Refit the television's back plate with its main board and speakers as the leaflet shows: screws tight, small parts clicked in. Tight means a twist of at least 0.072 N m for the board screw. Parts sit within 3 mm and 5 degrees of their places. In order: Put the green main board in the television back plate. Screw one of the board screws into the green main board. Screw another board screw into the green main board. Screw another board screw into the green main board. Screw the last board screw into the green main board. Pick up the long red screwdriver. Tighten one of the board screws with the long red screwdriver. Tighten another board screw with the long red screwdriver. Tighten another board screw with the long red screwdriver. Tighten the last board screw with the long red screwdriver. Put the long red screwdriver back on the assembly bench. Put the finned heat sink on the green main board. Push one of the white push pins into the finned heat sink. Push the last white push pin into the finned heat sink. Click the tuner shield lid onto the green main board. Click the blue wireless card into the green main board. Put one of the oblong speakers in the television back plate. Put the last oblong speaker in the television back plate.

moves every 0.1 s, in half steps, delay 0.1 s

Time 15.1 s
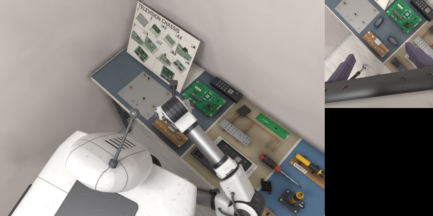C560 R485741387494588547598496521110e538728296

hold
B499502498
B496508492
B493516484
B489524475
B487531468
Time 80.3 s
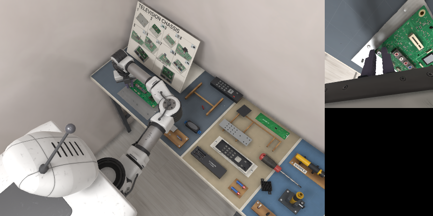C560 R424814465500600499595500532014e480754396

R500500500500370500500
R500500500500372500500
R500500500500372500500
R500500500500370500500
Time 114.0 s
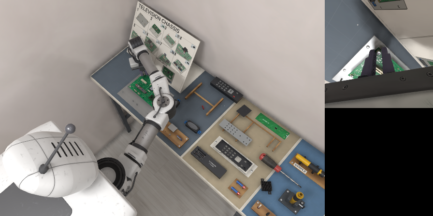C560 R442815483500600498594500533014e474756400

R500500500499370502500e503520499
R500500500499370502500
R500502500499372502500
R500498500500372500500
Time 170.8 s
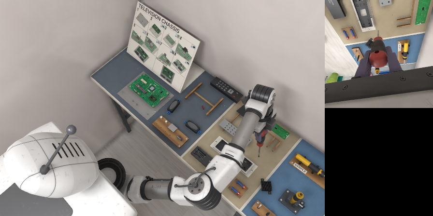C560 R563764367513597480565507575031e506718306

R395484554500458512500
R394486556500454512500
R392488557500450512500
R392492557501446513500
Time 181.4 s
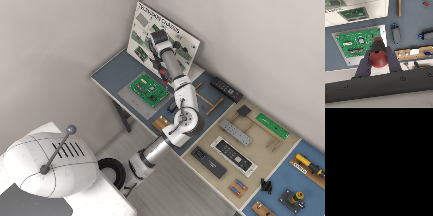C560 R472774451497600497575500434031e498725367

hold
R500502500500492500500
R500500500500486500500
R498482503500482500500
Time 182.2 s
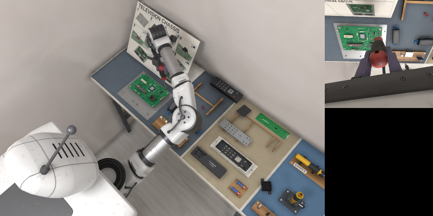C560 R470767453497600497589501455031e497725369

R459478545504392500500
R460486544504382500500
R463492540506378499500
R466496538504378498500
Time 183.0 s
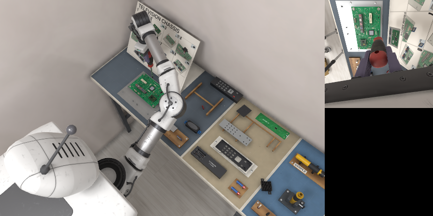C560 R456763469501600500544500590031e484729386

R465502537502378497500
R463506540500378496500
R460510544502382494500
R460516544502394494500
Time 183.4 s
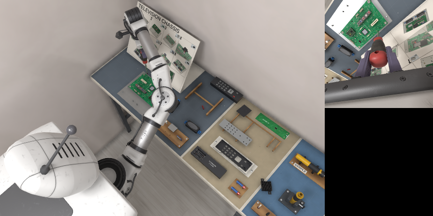C560 R450763476501600502472499596031e476731393

R464522539500412496500
R476528527499440497500
R485532516499464497500
R494522506501484498500
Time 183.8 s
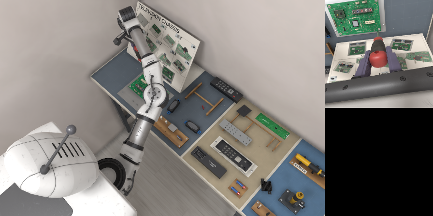C560 R443768484503600503420500560031e468733399

hold
hold
hold
hold
R500508500
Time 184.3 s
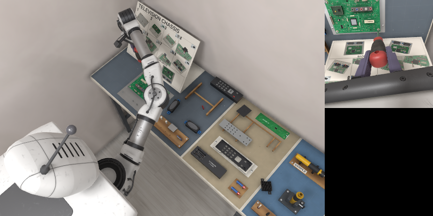C560 R442770484503600503418501557031e468735399

R500516500
R502520501
R502516501499506502500
R500510500499544502500
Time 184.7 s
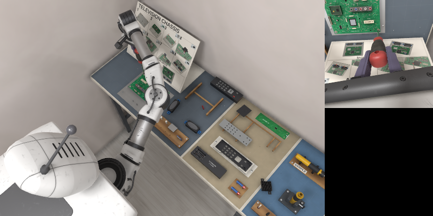C560 R442773484503600504418500557031e469736399

R501506498499586502500
R501504498499612502500
R502504497499618502500
R502504497499620502500
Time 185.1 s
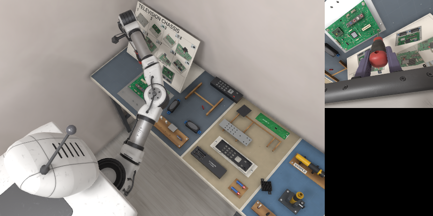C560 R443774484504600502453500588031e468736400

R502504497499618502500
R501504498499618502500
R499504497499618502500
R498504496499620502500
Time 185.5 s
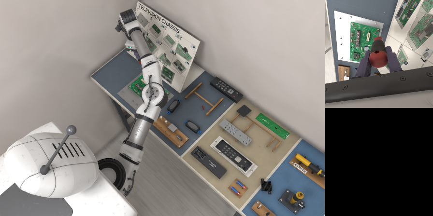C560 R443774483504600498541501591031e466735400

R498504496499618502500
R498504496499618502500
R497504498499618502500
R497504498499618502500
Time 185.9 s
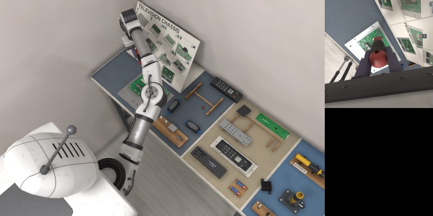C560 R443774483501600496594501533031e466734400

R497504498499618502500
R496504500499620502500
R497504501499612502500
R499504502499574502500
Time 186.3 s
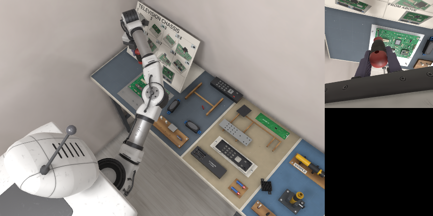C560 R442774482498600496589501454031e467734400

R500504500500534500500
hold
hold
hold
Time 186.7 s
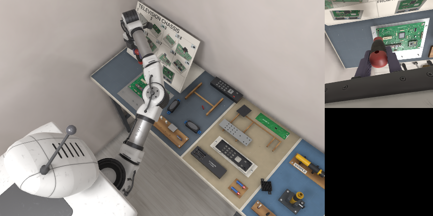C560 R442774482497600497576501436031e468733399

R502504501500494500500
R502500501500486500500
R500488500500482500500
R497472498500478500500
R489462491503454499500
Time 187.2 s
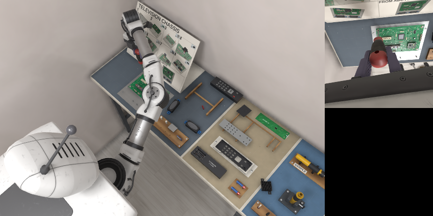C560 R442773482497600497581501441031e467733399

R484466485504426500500
R481478481504402500500
R480486480504390500500
R479490482504386500500
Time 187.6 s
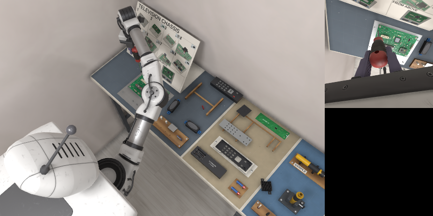C560 R439767480498600498598502482031e468730398

R480494483503386499500
R482496484503386499500
R484498485504386498500
R484498485504386498500
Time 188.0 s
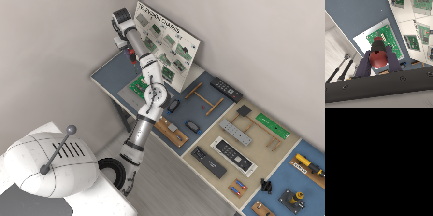C560 R435766476499600499582502557031e470731397

R484500485504386498500
R484500485504384498500
R484500485502384497500
R484500485502386497500
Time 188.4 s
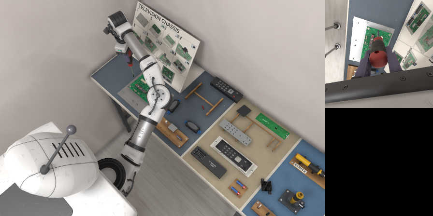C560 R432765473500600501517499599031e472732396

R480502483500386496500
R480502483500386496500e507496493
R478504479502388494500e508492491
R480508480500398496500e510498492
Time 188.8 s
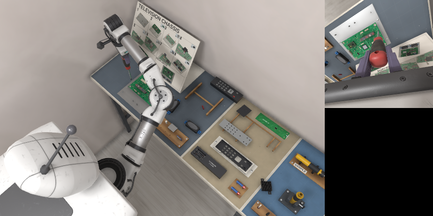C560 R428766470501600502442499581031e473733396

R481512481500414496500
R488518490499442497500
R493522493501466498500
R497516498500486500500
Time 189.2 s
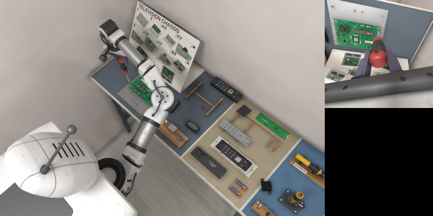C560 R425768466502600504406500535031e475733395

R498506499
hold
hold
R500508500
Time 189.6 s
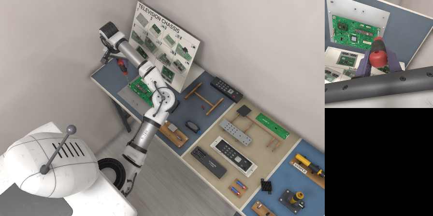C560 R424770466501600504404500529031e476734395

R498516499
R501520498
R501516498500506500500
R503510499500544500500
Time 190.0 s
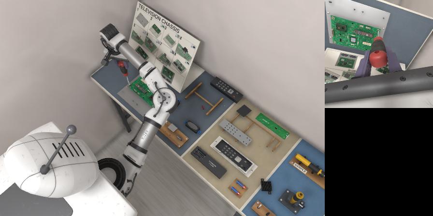C560 R424773466501600504404500529031e476736395

R503506499499586502500
R503506499499612502500
R504504498499618502500
R502504497499620502500
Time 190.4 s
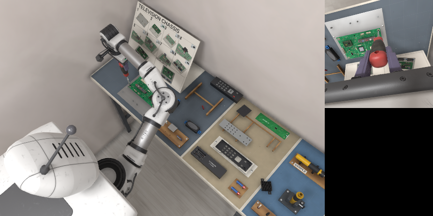C560 R425774466503600503435500576031e476734394

R502504497499620502500
R502504497499618502500
R500504496499618502500
R500504496499620502500
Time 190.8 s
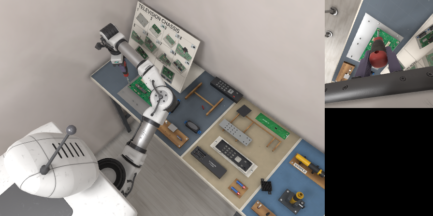C560 R425774465504600500511500599031e475731394

R498504496497620501500
R498504496497618501500
R498504496499618502500
R498504496499618502500
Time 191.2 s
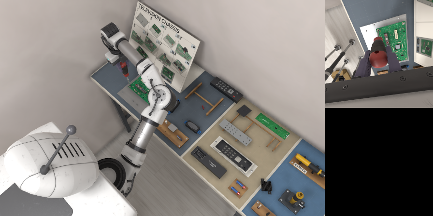C560 R425774464502600497580500560031e474728393

R497504498499620502500
R496504500497620501500
R496504500499612502500e500492496
R498504499499574502500
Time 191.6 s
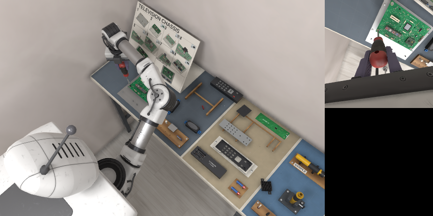C560 R424774464499600496599501484031e474724392

R498504499499534502500
R500504500
hold
hold
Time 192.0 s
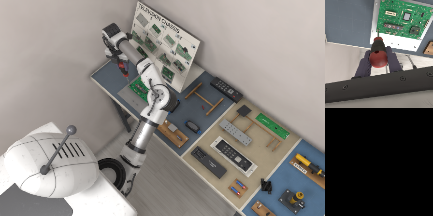C560 R424774464498600497593501462031e475724391

R500504500498494499500
R501500498498488499500
R505486496
R514470490
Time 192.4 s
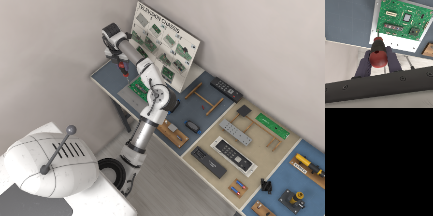C560 R424774464498600497594501467031e474724391

R538458474495506497500
R559460459494514494500
R582468446494522491500
R593474436494524491500e558492442
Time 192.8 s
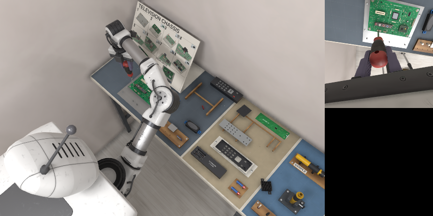C560 R433766458500600494592497461031e478720387

R601478431492526490500e564506441
R602484432492528490500e557502439
R602488432491530487500
R601490431492532486500
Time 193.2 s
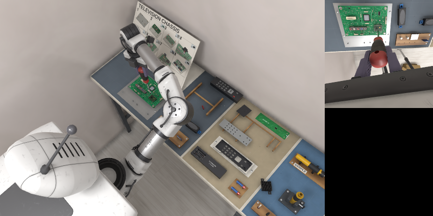C560 R452762445505599489583489445031e489719374

R601490431492532483500
R601492431492534483500
R601494431493536481500
R603496431494540480500
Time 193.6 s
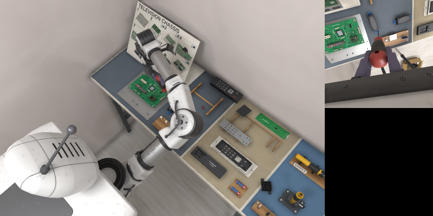C560 R472761431513597482566478429031e496714360

R603496431495540478500e517484435
R603496431496542476500e525506442
R602496432497542475500e524510444
R602498432497542472500
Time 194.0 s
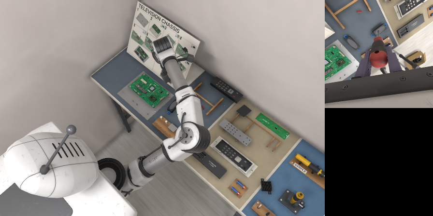C560 R493760417522594474539467414031e500712346

R602500430498542470500
R601500431499542468500
R602502432500542469500
R602504432502540471500
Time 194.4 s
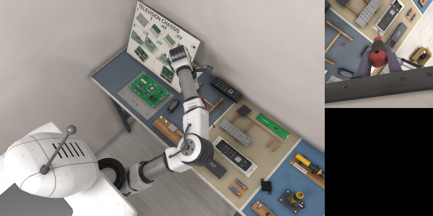C560 R513760403531588465506461408031e502710335

R601506431503538469500
R601506431503534469500e503500454
R600510433503532469500e508510458
R601514431505530470500e521532456
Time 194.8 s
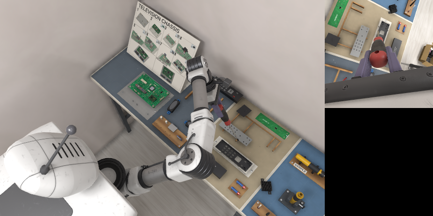C560 R533761389539582458474465410031e502709326

R600518433505530470500e520534458
R600520433506528473500
R598524435504524474500
R596530435504522474500
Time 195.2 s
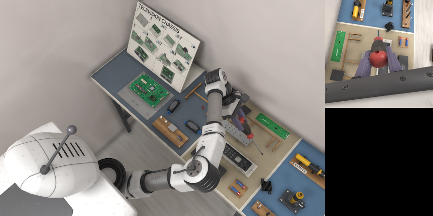C560 R553765375545575452451476416031e505714318

R593538436506518475500
R591544439507518478500
R587554442506516480500
R582562446505514482500
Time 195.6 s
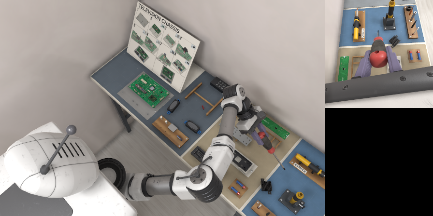C560 R572773363550569448437488424031e507719312

R569570454504510483500
R554572463504508486500
R536568478502506489500
R520556487502504494500
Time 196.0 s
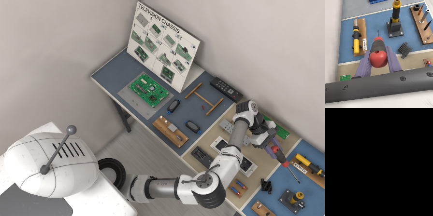C560 R585787354553565446430497428031e510727309

R509532496
hold
hold
R497500501
hold
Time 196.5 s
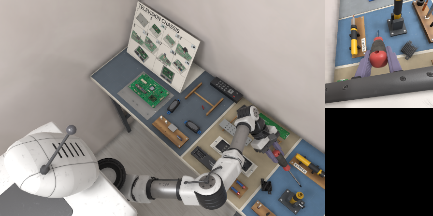C560 R586793353554564445430499429031e512731309

R500500500
R500506500500500500504
R499518502
R493532507
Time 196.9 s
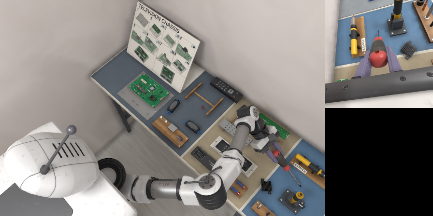C560 R586793353554564445430499429031e512732309

R485542516
R479558522
R476568523
R479570518502500501504
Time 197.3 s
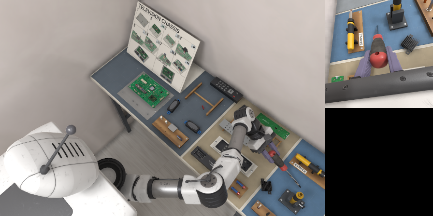C560 R584799355554563445430499429032e513735311

R483564515
R491554511
R494542506502500504500
R498526503
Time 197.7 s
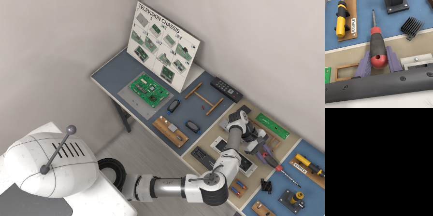C560 R580814358554564445430499429032e515742314

hold
R500504500
hold
hold
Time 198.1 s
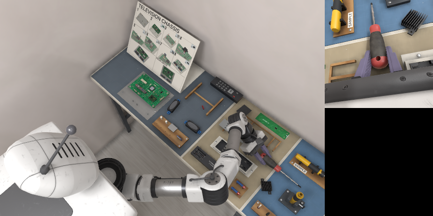C560 R580817359554564445430498429032e516744314

R500500500500500500517
hold
hold
hold
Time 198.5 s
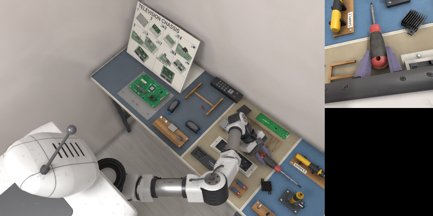C560 R580817359554564445430498429031e516744314

hold
hold
hold
hold
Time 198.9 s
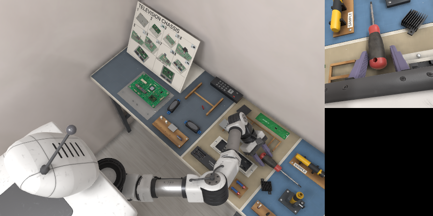C560 R580817359554564445430498429048e516744314

R500478500
R500454500
R499444497
R499454490502496501506
R499466476502486504500
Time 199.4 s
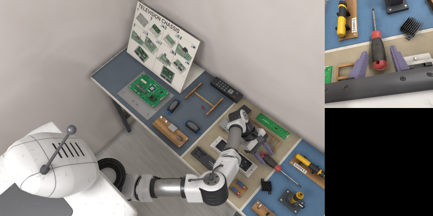C560 R580810358554564446430499429048e515740313

R497476460506474506500
R494484449506464509500
R495492445508458510500
R493496451505458510500e457492392
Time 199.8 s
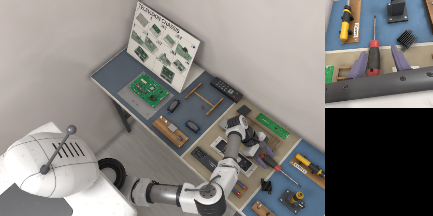C560 R579805352559568457442499419054e511734300

R495500456505460510500e458512398
R495502456504458512500e453514402
R496504447504456512500
R494510442504456512500
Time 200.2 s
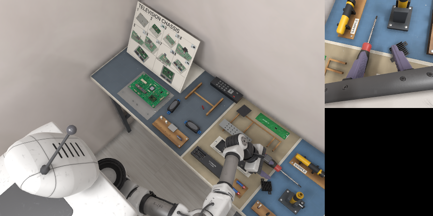C560 R578804343563574477468499405054e502734279

R492518445502462511500
R494526461500476507500
R497528479500488504500
R500520493
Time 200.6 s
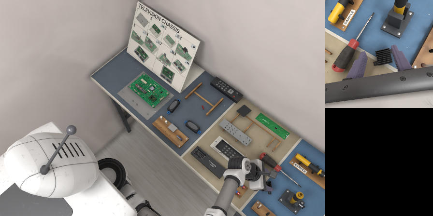C560 R577807332561579495492500400054e492735265

R502508497502498501500
R500502500
R500500500500500500500
hold
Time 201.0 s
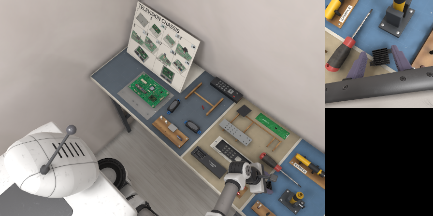C560 R577810331561580497495500400054e491736263

hold
R500516500
R499532502
R499538502
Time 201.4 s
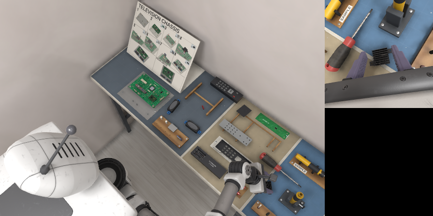C560 R577810331561579496495500400054e491736263

R500528500
R501516498
R500506500
hold
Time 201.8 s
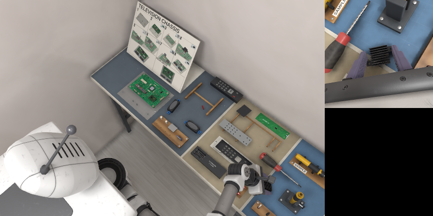C560 R576816332560580497495500400054e493740264

R500498500500500500460
R500498500500500500460
R500500500500500500460
hold
R500500500500500500460
